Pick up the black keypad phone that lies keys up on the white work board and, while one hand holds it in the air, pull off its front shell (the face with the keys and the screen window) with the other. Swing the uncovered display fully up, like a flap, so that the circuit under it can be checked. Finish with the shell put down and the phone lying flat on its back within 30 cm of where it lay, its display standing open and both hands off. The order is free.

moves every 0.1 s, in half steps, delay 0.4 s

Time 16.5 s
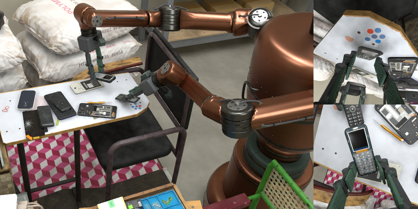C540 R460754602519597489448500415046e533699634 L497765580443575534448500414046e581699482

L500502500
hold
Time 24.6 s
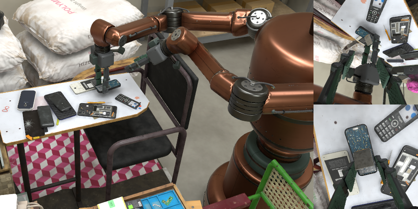C540 R466763591501600500560499420046e537706644 L499723579439571537448500415057e582674476

R502512501
hold
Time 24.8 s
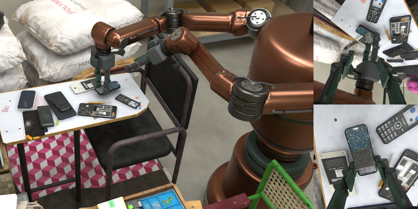C540 R467765590500600500563500422046e538708645 L499723579439571537448500415057e582674476

R501502498
hold
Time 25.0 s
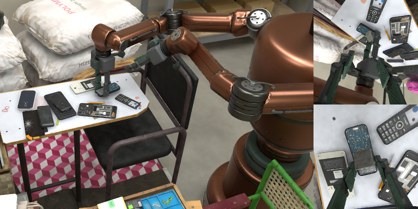C540 R467767590500600500563500422046e538708644 L499723579439571537448500415057e582674476

hold
hold
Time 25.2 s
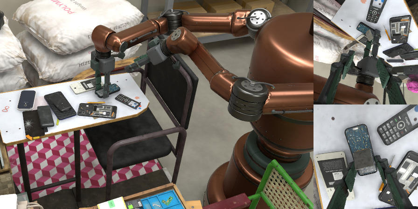C540 R467768590500600500563500422046e538709645 L499723579439571537448500415057e582674476

R500500500500500500510
R500500500500500500507
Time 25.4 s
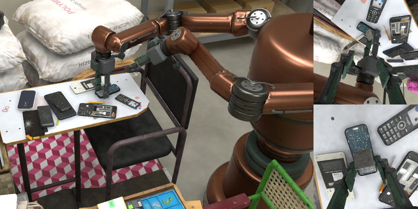C540 R467768590500600500563500422046e538709644 L499723579439571537448500415057e582674476

hold
hold
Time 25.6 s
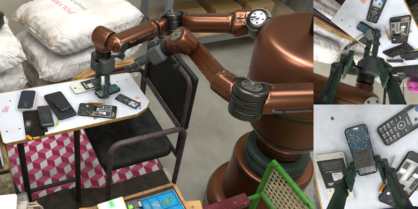C540 R467768590500600500563500422046e538709644 L499723579439571537448500415057e582674476

R502496501
R502480501
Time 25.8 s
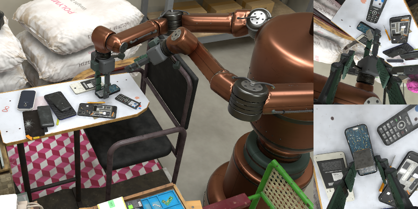C540 R467768590500600500563500422052e538709644 L499723579439571537448500415057e582674476

R502460501
R504436501
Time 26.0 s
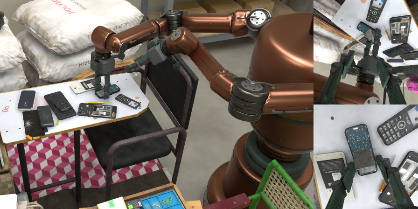C540 R467768590500600500563500422053e538709644 L499723579439571537448500415057e582674476

R508420503
R510408507
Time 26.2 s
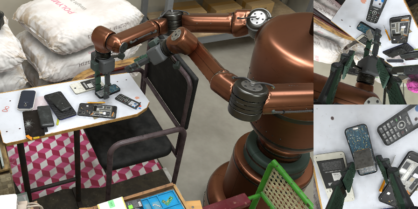C540 R467768590500600500563500422053e538709644 L499723579439571537448500415057e582674476

R512402511500500500527e496450517
R515408513e497436522
